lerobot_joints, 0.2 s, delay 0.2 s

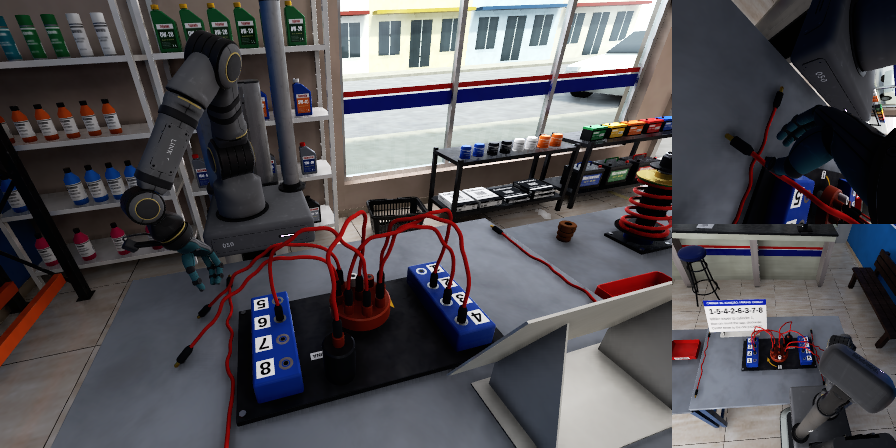R joints -19 25 -51 131 -140 -62 -39, 317 -83 87, 44 14 -89, -81 49 -33, 28, tips 12 19 104, 17 60 105, 3 60 106. Torso joints 571. Base. Camera 936 81 531, -86 19 -48, 24 97 -5
{"j1.pos": -19.3, "j2.pos": 24.7, "j3.pos": -51.3, "j4.pos": 130.7, "j5.pos": -140.4, "j6.pos": -62.2, "j7.pos": -39.3, "grip.pos": 35, "thumb_x.pos": 12.5, "thumb_y.pos": 19.1, "thumb_z.pos": 104.1, "index_x.pos": 17.1, "index_y.pos": 59.6, "index_z.pos": 104.9, "middle_x.pos": 3.1, "middle_y.pos": 59.9, "middle_z.pos": 105.6, "t1.pos": 571.0, "forward.pos": 0.0, "left.pos": 0.0, "turn_left.pos": 0.0}

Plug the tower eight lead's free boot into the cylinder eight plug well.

{"j1.pos": -18.7, "j2.pos": 27.0, "j3.pos": -50.2, "j4.pos": 129.8, "j5.pos": -140.1, "j6.pos": -61.7, "j7.pos": -40.1, "grip.pos": 35, "thumb_x.pos": 12.6, "thumb_y.pos": 19.1, "thumb_z.pos": 104.1, "index_x.pos": 17.2, "index_y.pos": 59.7, "index_z.pos": 104.9, "middle_x.pos": 3.1, "middle_y.pos": 59.4, "middle_z.pos": 105.6, "t1.pos": 571.0, "forward.pos": 0.1, "left.pos": 0.0, "turn_left.pos": 0.0}
